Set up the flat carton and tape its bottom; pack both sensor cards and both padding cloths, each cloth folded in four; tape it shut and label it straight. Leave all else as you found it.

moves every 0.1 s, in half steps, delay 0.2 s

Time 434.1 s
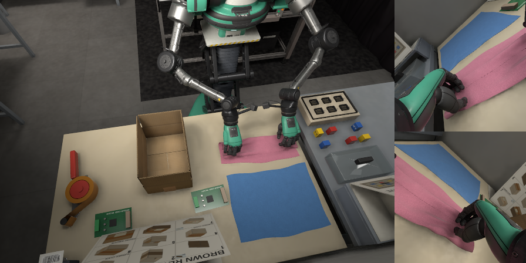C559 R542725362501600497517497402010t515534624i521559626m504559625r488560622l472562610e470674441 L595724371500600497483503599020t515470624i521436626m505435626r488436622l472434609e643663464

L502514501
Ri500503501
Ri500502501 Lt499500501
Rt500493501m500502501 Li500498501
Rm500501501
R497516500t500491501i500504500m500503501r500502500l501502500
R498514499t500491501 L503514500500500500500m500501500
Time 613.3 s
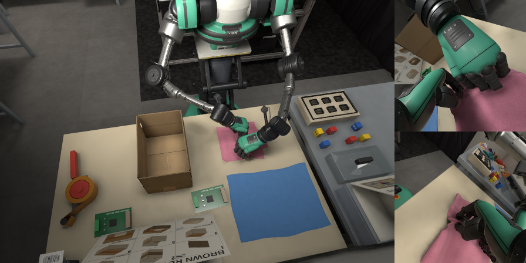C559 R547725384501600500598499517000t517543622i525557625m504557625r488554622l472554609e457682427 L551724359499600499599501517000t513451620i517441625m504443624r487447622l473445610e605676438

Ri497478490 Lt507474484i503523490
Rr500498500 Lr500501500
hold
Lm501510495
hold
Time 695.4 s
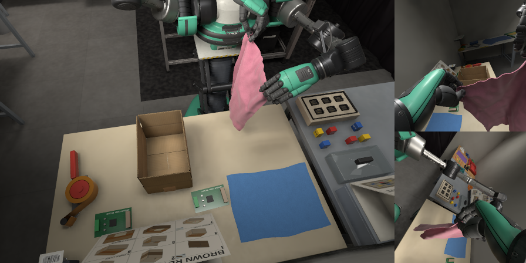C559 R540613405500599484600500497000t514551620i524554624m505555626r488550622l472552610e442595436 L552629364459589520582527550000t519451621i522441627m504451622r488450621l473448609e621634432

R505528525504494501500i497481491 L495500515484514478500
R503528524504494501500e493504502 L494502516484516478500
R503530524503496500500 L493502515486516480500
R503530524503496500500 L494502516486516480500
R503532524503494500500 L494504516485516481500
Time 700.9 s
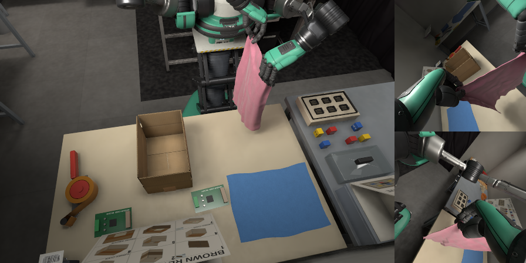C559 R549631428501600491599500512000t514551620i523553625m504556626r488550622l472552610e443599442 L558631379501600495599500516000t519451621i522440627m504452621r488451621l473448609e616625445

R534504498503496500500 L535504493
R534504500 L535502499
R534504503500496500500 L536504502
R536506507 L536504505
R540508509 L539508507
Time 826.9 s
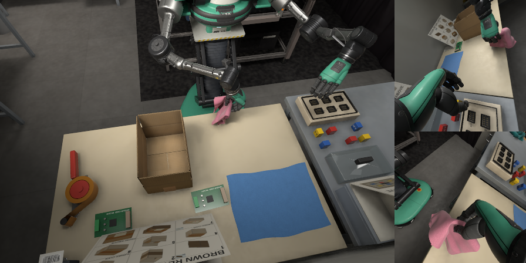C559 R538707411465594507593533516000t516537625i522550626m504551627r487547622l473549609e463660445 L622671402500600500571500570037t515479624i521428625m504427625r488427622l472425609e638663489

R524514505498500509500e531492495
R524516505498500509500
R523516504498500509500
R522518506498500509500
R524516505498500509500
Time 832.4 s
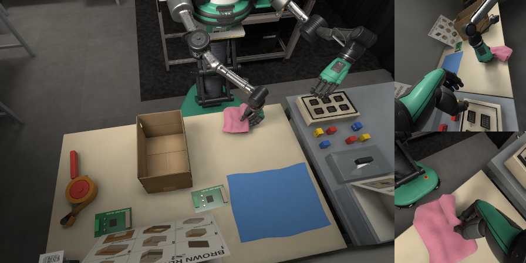C559 R558722400456589491580544542000t516537625i522550626m504551627r487547622l473549609e502654447 L622671402500600500571500570037t515479624i521428625m504427625r488427622l472425609e638663489

R497490503500508500500e482492493 L461508530491512495500i500498500m500499500r500499500l500498500
R496490502500508500500 L458508530488514495500t500501500i500499500
R496488502500508500500 L457510529488516495500t500501500i500499500m500498500r500499500
R497490503500506500500 L457512529490516494500m500499500
R497490503500508500500 L458514530491514495500t500501500i500499500m500499500r500499500l500499500
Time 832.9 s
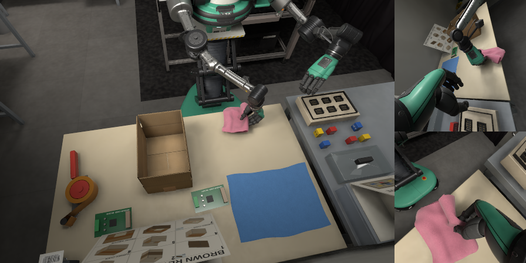C559 R557720400455589494582544537000t516537625i522550626m504551627r487547622l473549609e499653446 L613673409504599491579502562039t515480624i521426625m504426625r488426622l473424609e639668495

R497490503500508500500 L459514528490514496500t500501500r500499500
R497488503500508500500 L459514528490516496500t500502500i500499500m500499500r500499500l500499500
R496490502500508500500 L459516528490516494500l500499500
R497490503500508500500 L459518528490514494500
R497490503500506500500 L461518527490514496500
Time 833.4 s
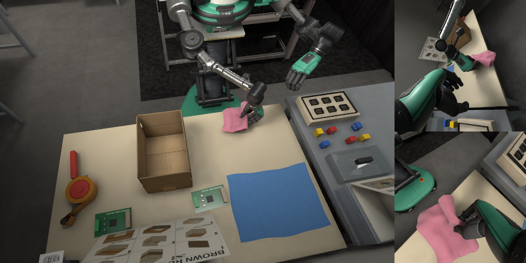C559 R556717401455589497584544531000t516537625i522550626m504551627r487547622l473549609e495653444 L602676416507598481586503550042t515481624i521425626m504425625r488424622l473422609e640673502

R497490503500506500500 L462518528490514496500i500499500m500499500r500499500l500499500
R497490503500508500500 L464520527491514495500
R497490503500508500500 L462522525491514495500
R496490502500508500500 L462524525491514495500
R497490503500506500500 L462526525490514496500t500501500r500499500
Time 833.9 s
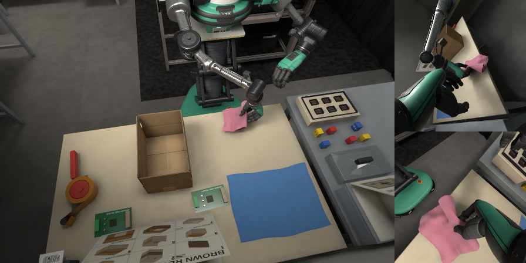C559 R556715402454589500586544526000t516537625i522550626m504551627r487547622l473549609e492652443 L592682423509595471592503539044t515482624i521424626m504424625r488424622l473421609e640677508

R497490503500506500500 L464528527490514496500
R497490503500506500500 L464530527491514495500
R497490503500508500500 L465530525491514495500
R497490503500508500500 L466530524491512495500i500499500m500499500l500499500
R499492502500506500500 L469530521491512495500
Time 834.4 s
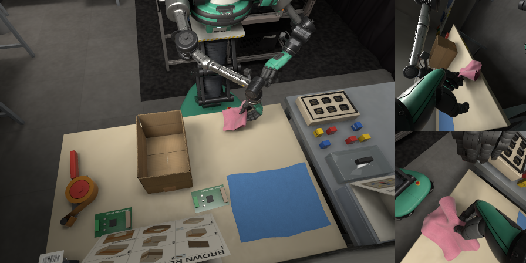C559 R555713403455589502587544520000t516537625i522550626m504551627r487547622l473549609e490652443 L583689429509592461596502527044t515483624i521424626m504424625r488423622l473421609e640681515

R499494502500506500500 L473526519493510496500
R499494502 L478520516494508498500
R499496502500502500500 L485514511496506499500
R499498502500502500500
hold
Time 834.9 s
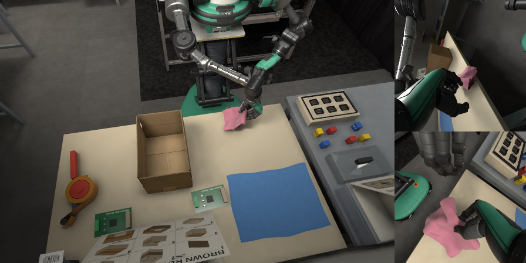C559 R554711403455589504588544516000t516537625i522550626m504552627r487547622l473549609e488651442 L576695434508589454598500518045t515483624i521423626m504423625r488423622l473420609e639683520

L500500500
hold
hold
R497494497500504494500 L503498503500498503500
R494488498498508490500 L506496505499498507500
R491482498498512485500 L510496506498496511500
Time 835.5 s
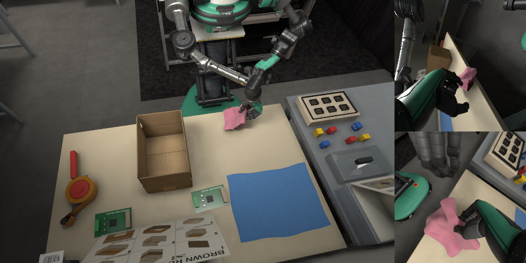C559 R554711403455589505589544515000t516537625i522550626m504552627r487547622l473549609e487651442 L575696434508588454599500517045t515483624i521423626m504423625r488423622l473420609e639683521

R490478496499514480500 L513494509497494516500t500501500r500499500
R488476495498516477500 L516494509498492517500
R488476495497516479500 L515494507498492517500
R488478495497516479500e445502502 L515496507497492516500
R490478494498516477500 L513496509497492516500
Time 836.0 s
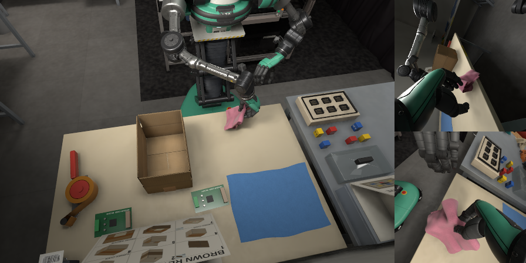C559 R553706402470595507596529503000t516537625i522550626m504552627r487547622l473549609e476653442 L578695436499588453597513522046t514484624i521423626m504423625r488422622l473420609e640683528

R487478494498516477500 L513494509498494517500
R487478494497516479500 L513494506498494517500i500499500m500499500l500499500
R487478494497516479500 L512496505498492517500
R490478494498516477500 L510496506498492517500
R490478494498516477500 L510496506497492516500
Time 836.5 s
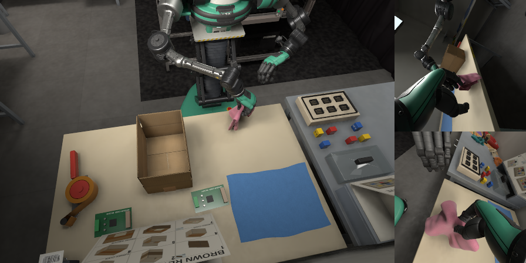C559 R550701401490599507599510489000t516537625i522550626m504552627r487547622l473549609e462654443 L581693437488586451592528527047t514484624i521423626m504422625r488422622l473420609e640683538

R490476494497516479500 L510496506498492514500
R488478495497516479500 L509496505498494517500
R487478494496516478500 L509496505498494517500t501501500r500499500
R487480494498516477500 L507496504497492516500
R488476492498516477500 L506496505497492516500
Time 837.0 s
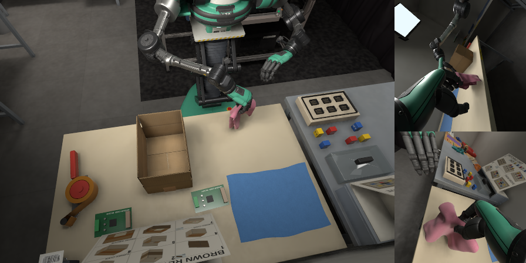C559 R548695399511599505596491474000t516537625i522550626m504552627r487547622l473549609e451657447 L584692439478583448585542532047t515484624i521422626m504422625r488422622l473420609e636686545

R490478494497516479500 L505498504498492517500
R490478494496516478500 L504498501498492517500
R488478495494516479500 L502498501498492517500
R488476495492518482500 L502498501498492517500t500501500i500499500m500499500l500499500
R490476494489518485500 L502498501497492519500
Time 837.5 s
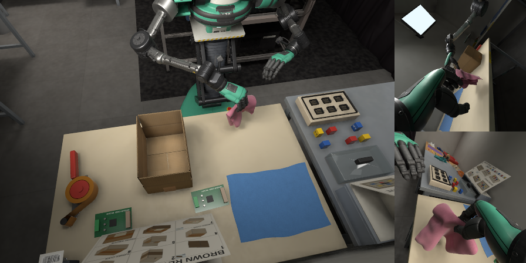C559 R546689397531595498588471461000t516537625i522550626m504552627r487547622l473549609e442660453 L585691439470578445575555537048t515484624i521422626m504422625r488421622l473420609e630689551

R489474491486518485500e471494518 L502498501497492519500
R489472491486518485500 L502500501499492520500
R489470491486518485500 L502498501497492519500
R489472491486518485500 L502500501497492519500
R488470490486518485500 L502500501497492519500r500499500
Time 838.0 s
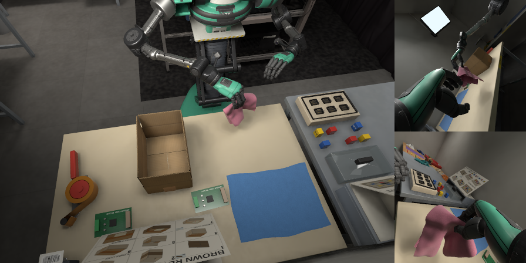C559 R544682394542589482575455452000t515537625i522550626m504552628r487547622l473549609e434659458 L585690439461571441561568541049t515485624i521421625m504421625r488421622l473419609e623693556

R488470490486520485500 L500500500499492520500
R489470488486520485500 L500500500499492520500
R489472488485518487500 L500500500499492520500
R491472489485518487500 L502500501497492519500
R491472489486518485500 L500498503497492519500
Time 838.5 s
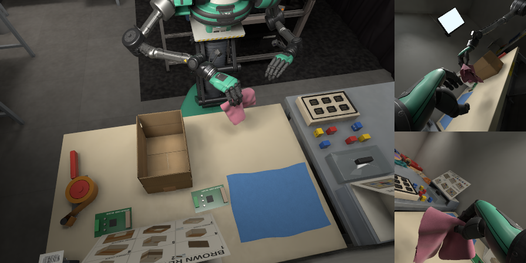C559 R541674391548580464560440447000t515537625i522550626m504552628r487547622l473549609e431663462 L585690439454562437545578544049t515485624i521421625m504421625r488420622l473419609e615696559

R492474491486518485500 L500498503496492520500t500501500i500499500m500499500l500499500
R494478492485520487500 L499500502497492521500
R494482492485520487500 L500500500499490520500
R494484495486518485500 L500500500499490520500
R495486496486518485500 L500498500497492519500
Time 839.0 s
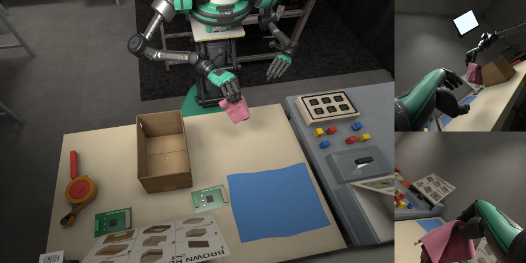C559 R539667387550568446543427447000t515537625i522550626m504552628r487547622l473549609e433673467 L585689439448552432527585544051t515486624i521421625m504420625r488420622l473418609e605699562

R497490497485520487500 L499500502497492519500e475502507
R498494499486520488500 L499498502497492519500i500499500r500499500e487498512
R501498498495516493500 L499498502497492521500e491496513
R501498498507512498500 L500498500497490521500e490496512
R501496498517508504500 L496498499497490521500e485496511
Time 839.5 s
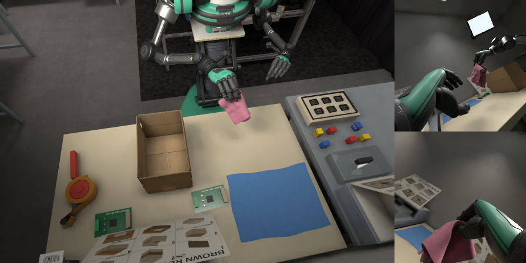C559 R538664386547555431525417450000t515537625i522550626m504553628r487547622l473549609e443688475 L585689439445541427508589544051t515486624i521420625m504420625r487420622l473418609e597699564

R501498498522508508500 L490498496496490523500e481498507
R501498498523506510500 L488496495497490524500e478500504
R501498498523506510500 L488498495499490523500e480500504
R501498498515504507500 L493498496498494514500e510494506
R502498501 Le542488507
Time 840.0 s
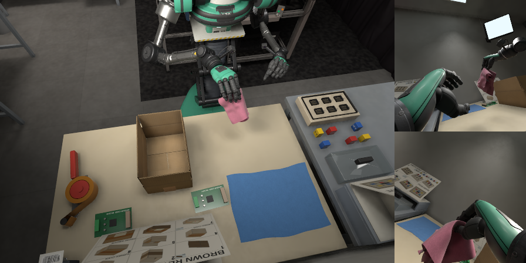C559 R538664385539568438525428436000t515537625i522550626m504553628r487547622l473549609e446687471 L583688438445528421486590542051t515486624i521420625m504420625r487419622l473418609e593699567

Le557486507
Le557484505
Le553484503
R498498499503500500500 Lt500501500m500499500r500499500l500499500e547484501
R500500497509502502500 L493498499499496507500
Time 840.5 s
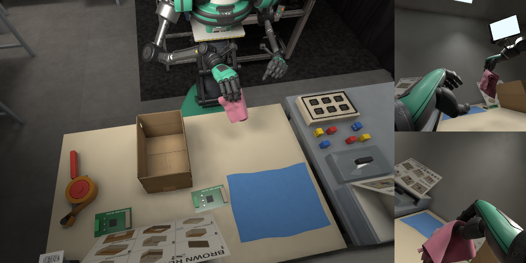C559 R538664386536572441526431432000t515537625i522550626m504553628r487547622l473549609e447685468 L583687438445525420481589541051t515486624i521420625m504420625r487419622l473418609e602696568

R501498498518504507500e508480475 L485496495497492516500
R501500498523506510500 L482496493497490521500e425522495
R500498497525506508500 L482498493496490523500e415522495
R503500497526506510500 L482500493496492523500e422516493
R503498497526506510500 L484500491497492521500e433510492
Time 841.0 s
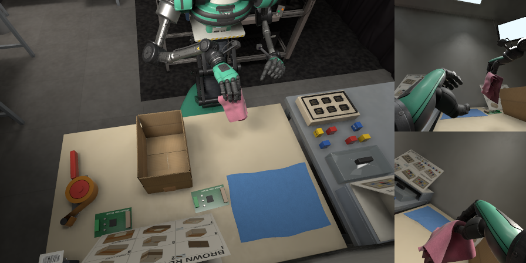C559 R538664385531581450527442423000t515537625i522551626m504553628r487547622l473549609e449682464 L580687437447518417469587538053t515487624i521420625m504419625r487419622l473417609e599697568

R503498497525504508500 L485500493500492518500
R500500497525502508500 L487500494498494514500
R500498497526502510500 L487500494498496511500
R501498498526504510500 L487500494498496511500e473502495
R503500497526502507500 L487500494499494513500e474500496
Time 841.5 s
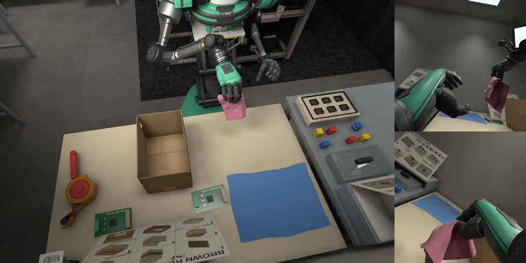C559 R538665385523592469527463411000t515537625i522551626m504553628r487547622l473549609e456677456 L576686435451507413452581534053t515487624i521420625m504419625r487419622l473417609e582699567

R503500497526502507500 L487500494498494514500e476500495
R501498496525502508500 L487500494498494514500e474500493
R501500496525502508500 L487500494498496511500e474498493
R500500497525502508500 L488500495499496510500e478498494
R501500498522502506500 L491500498e484498497
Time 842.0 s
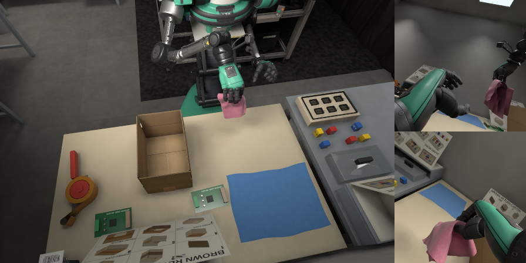C559 R538665385516598491527487405000t515537625i522551626m504553628r487547622l473549609e463671450 L573686433455500411441575530053t515487624i521420625m504419625r487419622l473417609e575699565

R501500498516502506500 L496502499500498503500
R501500498512502505500
hold
hold
hold
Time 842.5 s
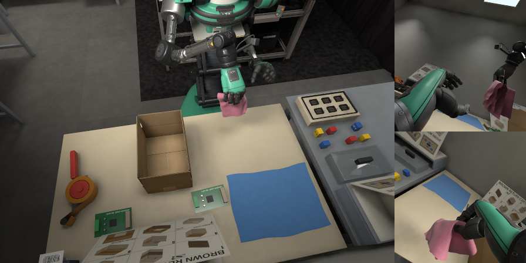C559 R538666385511599506526503403000t515537625i522551626m504553628r487547622l473549609e468665447 L572687432456498410438573529053t515487624i521420625m504419625r487419622l473417609e571699564

R500498500
hold
hold
hold
hold
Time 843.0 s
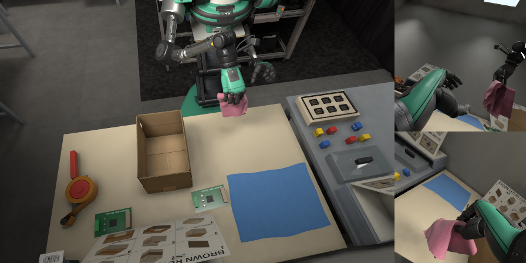C559 R538666385511599506526503403000t515537625i522551626m504553628r487547622l473549609e469665446 L572687432456498410438573529053t515487624i521420625m504419625r487419622l473417609e571699564

hold
hold
hold
R502500501501504498500
R502500501501510498500
R504500501500514500500
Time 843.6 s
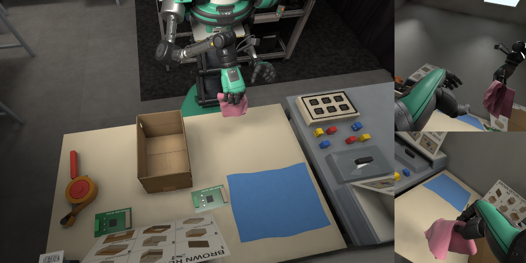C559 R538666385511599506526503403000t515537625i522551626m504553628r487547622l473549609e469665446 L572687432456498410438573529053t515487624i521420625m504419625r487419622l473417609e571699564

R504498501500518500500
R506498502500520500500
R504498501500520500500
R504500501500520503500
R506500502502520501500
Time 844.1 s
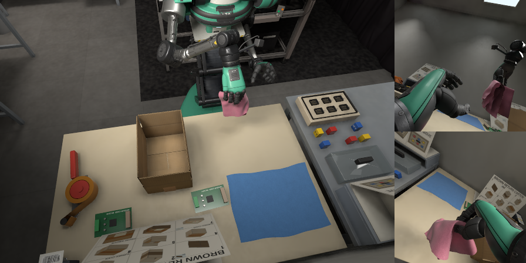C559 R539666385512599505513503401000t515537625i522551626m504553628r487547622l473549609e471665446 L572687432456498410438573529053t515487624i521420625m504419625r487419622l473417609e571699564

R506500502500520500500
R504500501500520500500
R504500501500520500500
R506498502500520500500
R506498502499520502500e505484494
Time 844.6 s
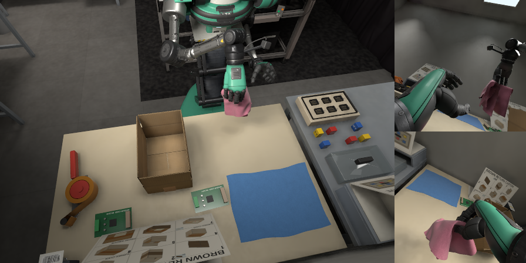C559 R540666386513599503495503400000t514537625i522551626m504553628r487547622l473549609e474665446 L572687432456498410438573529053t515487624i521420625m504419625r487419622l473417609e571699564

R506498502500520500500e498478490
R504500501500520500500
R504500501500520500500e507482492
R506498502500520500500e504478493
R504498501500520500500
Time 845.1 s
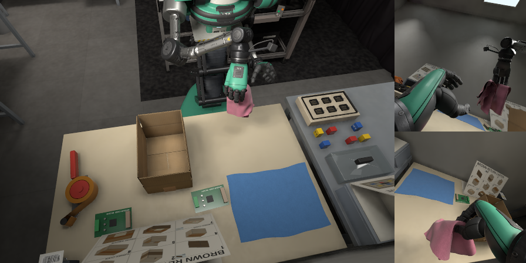C559 R541666386513599500477503403000t514537625i522550626m504553628r487547622l473549609e476661444 L572687432456499410438573529053t515487624i521420625m504419625r487419622l473417609e571699564

R504500501500518500500e510486495
R504498501500514500500
R503498503502512501500e504484495
R502500501500508500500
R500498500500504500500
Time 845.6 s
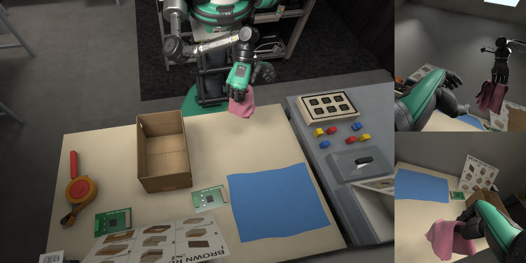C559 R543666386512599498461503408000t514537625i522550626m504553628r487547622l473549609e478657443 L572687432456498410438573529053t515487624i521420625m504419625r487419622l473417609e571699564

hold
hold
R500500500
hold
hold
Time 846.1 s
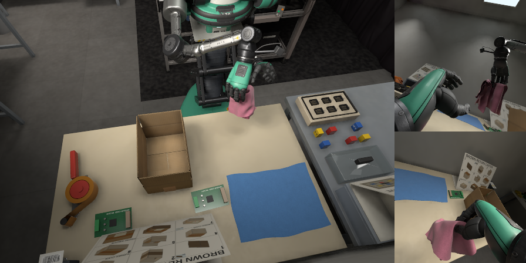C559 R543666386512599498458503409000t514537625i522550626m504553628r487547622l473549609e479656443 L572687432456498410438573529053t515487624i521420625m504419625r487419622l473417609e571699564

hold
L497498500500504503500
L491498498500506503500
L486498498502510504500e508502497
L481500497503514505500e510502498
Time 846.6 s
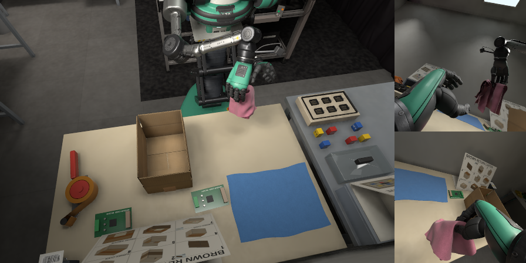C559 R543666386512599498458503409000t514537625i522550626m504553628r487547622l473549609e479656443 L572687432455498411438573530053t515487624i521420625m504419625r487419622l473417609e572699564

L477500496505516507500e515504498
L473500495506518508500e520506496
L469500497508522509500e522506496
L466502497511524509500e525506495
L464504495512524510500e528506492
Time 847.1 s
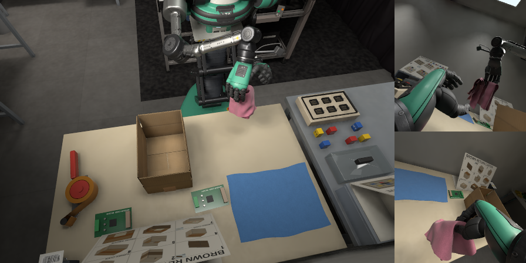C559 R543666386512599498458503409000t514537625i522550626m504553628r487547622l473549609e479656443 L566687432445498417438568540053t515487624i521420625m504419625r487419622l473417609e575700563

L463504497514526512500e532506491
L463506497517526514500e535506490
L466510497519524514500e538506490
L467510498519524514500e540506487
L470510498521522516500e543504487
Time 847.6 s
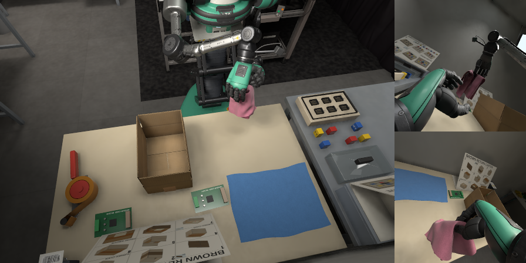C559 R543666386512599498458503409000t514537625i522550626m504553628r487547622l473549609e479656443 L556688431427500431443556560053t515487624i521420625m504419625r487419622l473417609e582702561

L471506494523520520500e545506481
L475496486525516527500e551506472
L477484477525512535500e555506461
L480476474527510542500e559504453
L480472472527508545500e563504443
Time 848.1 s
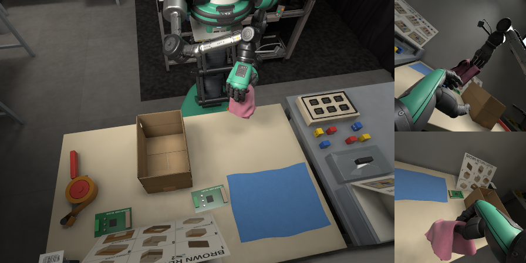C559 R543666386512599498458503409000t514537625i522550626m504553628r487547622l473549609e479656443 L547689430416499446449533579053t515487624i521420625m504419625r487419622l473417609e593703556

L468462470521506542500e564502426
L443456471513506530500e560498406
L429452478506504518500e552492397
L430464487505504507500e548484396
L440480493504502501500e548476399
